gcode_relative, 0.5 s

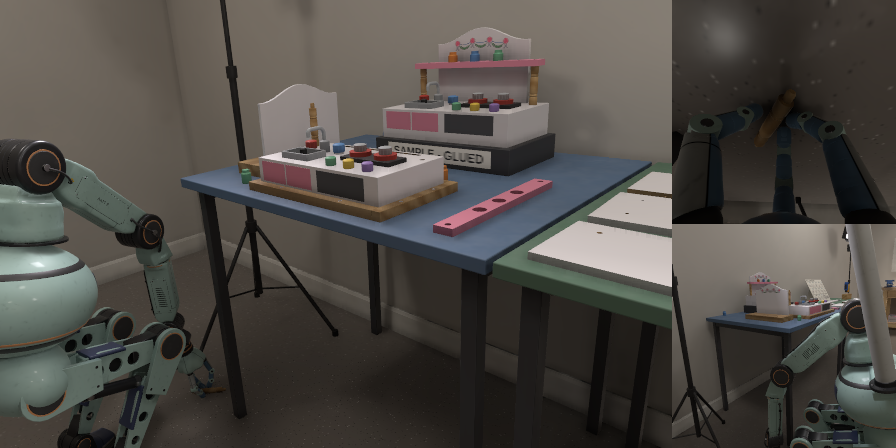R 368 6 18, 20 -18 -96, 86 51 8, 23, tips 0 -36 147, 10 6 147, -10 6 147. Base. Camera -608 -1187 1060, 80 51 -32, 52 -85 -7

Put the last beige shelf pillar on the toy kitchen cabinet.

G91 G1 X-3.4 Y-1.4 Z1.2 A0.0 B0.0 C0.0 S22.3
M100 (thumb) 0.0 1.0 -0.6
